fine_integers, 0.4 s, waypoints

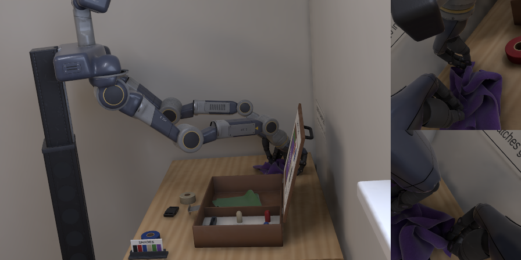R 723 -133 16, 1 0 -100, 99 17 1, 0, tips 14 36 125, 23 50 125, 3 48 126, -9 40 61, -21 39 55. L 682 -19 31, 0 0 -100, -74 68 0, 0, tips 14 -37 126, 19 -50 125, 4 -51 127, -13 -47 122, -28 -49 109. Base. Camera 4 -1852 696, 20 95 -25, 97 -23 -10
72307,-13331,1613,20205,23995,76,0,1394,3597,12475,2318,4959,12490,280,4808,12553,-945,3999,6114,-2088,3941,5536,68239,-1882,3082,12656,-28743,-72,0,1392,-3742,12609,1943,-4983,12525,387,-5082,12717,-1296,-4681,12152,-2807,-4913,10919,0,0,0

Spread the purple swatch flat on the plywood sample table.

72235,-13415,3851,20222,24020,6,0,1757,5847,11637,2124,4199,12174,481,3866,12009,-944,4047,5789,-2104,4042,5280,68359,-1894,5679,12659,-28742,-63,0,1756,-6559,11528,1939,-3963,12072,442,-4135,12228,-1295,-4749,12151,-2792,-4935,10918,-7,-3,1
